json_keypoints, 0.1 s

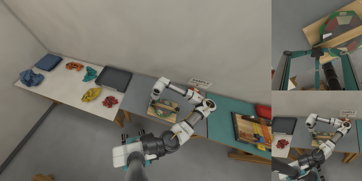R 396 -266 128, 0 0 -100, -100 -7 0, 30, tips 0 -20 197, 22 9 198, -17 12 198. Base. Camera 53 -21 1044, 49 -9 -87, -19 -98 0
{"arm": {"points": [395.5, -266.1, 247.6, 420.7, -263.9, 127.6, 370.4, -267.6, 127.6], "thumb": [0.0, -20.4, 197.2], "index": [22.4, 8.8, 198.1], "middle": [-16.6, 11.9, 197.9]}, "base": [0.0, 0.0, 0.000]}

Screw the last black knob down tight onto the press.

{"arm": {"points": [395.5, -267.7, 248.5, 413.3, -269.1, 128.5, 377.6, -265.4, 128.5], "thumb": [0.0, 0.2, 190.2], "index": [-12.7, -2.1, 184.6], "middle": [11.7, -3.7, 185.1]}, "base": [-0.1, -0.2, 0.000]}
